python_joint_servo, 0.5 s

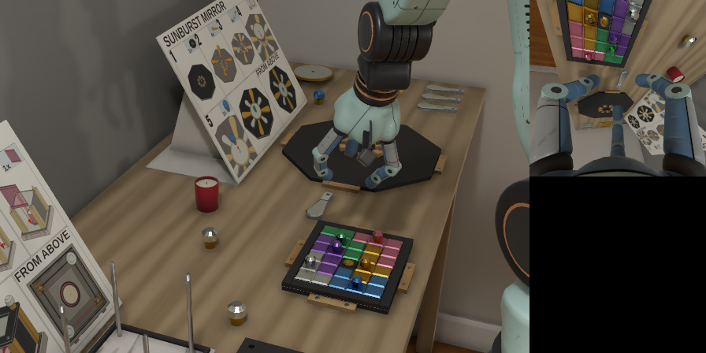R joints 44 2 137 16 13 -43, 266 -281 158, 24 -28 -93, 93 -21 30, 59, tips 0 -37 147, 33 18 147, -32 19 146. Torso joints 249. Base. Camera 32 677 671, 32 -82 -48, -93 -36 1
arm.servo_j([0.766, 0.032, 2.399, 0.280, 0.229, -0.745])
arm.gripper.move(0.059)
arm.move_thumb(0.000, -0.037, 0.147)
arm.move_index(0.033, 0.018, 0.147)
arm.move_middle(-0.032, 0.019, 0.146)
torso.move(0.249)
base.move(0.000, 0.000, 0.000)

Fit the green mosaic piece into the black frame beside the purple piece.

arm.servo_j([0.755, -0.037, 2.483, 0.270, 0.170, -0.727])
arm.move_thumb(0.000, -0.038, 0.147)
